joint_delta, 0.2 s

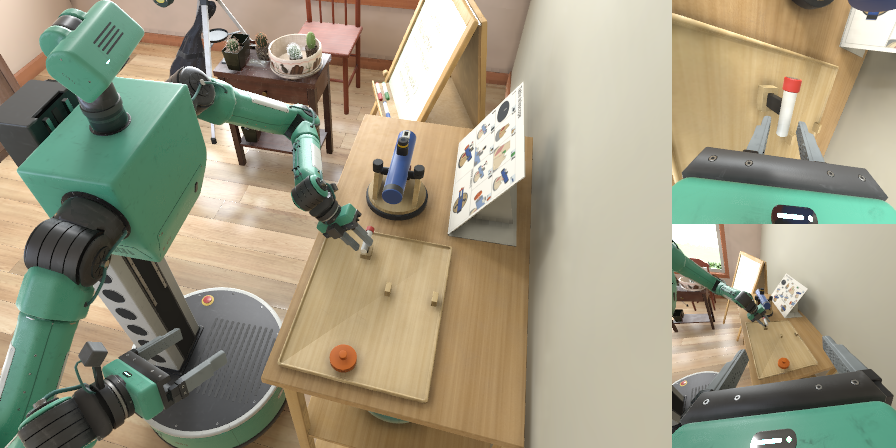R joints -12 52 54 130 -54 81 -52, 369 -373 406, 45 84 -30, 87 -34 35, 110. L joints 38 40 -64 126 15 -86 -23, 535 146 77, 65 -3 -76, 76 -4 65, 38. Torso joints 639. Base. Camera 690 -663 1100, -18 63 -75, 97 23 -4

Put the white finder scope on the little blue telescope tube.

R500500501500500500500500 L498497498481496516497500 B500500500
